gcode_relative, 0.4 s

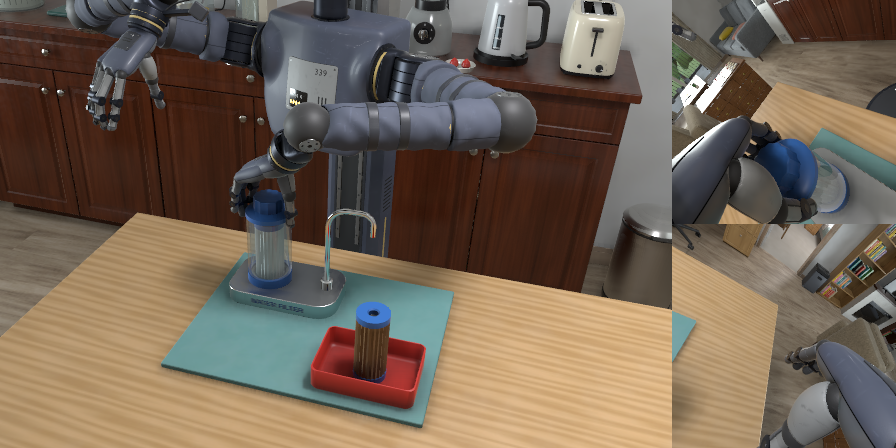R 510 -101 310, 0 0 -100, 100 0 0, 96, tips 15 -12 123, 21 106 124, 4 106 125, -13 107 122, -28 104 102. L 463 149 170, 0 0 -100, 16 99 0, 69, tips 25 -6 125, 18 -92 125, 2 -90 125, -12 -84 122, -27 -87 110. Camera 1268 780 760, -73 -45 -51, -54 84 3

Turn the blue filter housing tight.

T1 G91 G1 X0.0 Y0.1 Z0.0
T2 G91 G1 X0.7 Y0.4 Z9.0 A-0.4 B0.0 C4.6 S77.5
T2 M100 (thumb) 9.4 30.7 2.8
T2 M100 (index) -1.9 -19.1 -0.2
T2 M100 (middle) -2.4 -13.0 1.0
T2 M100 (ring) -0.3 -5.7 0.0
T2 M100 (little) -0.2 -4.6 -1.1
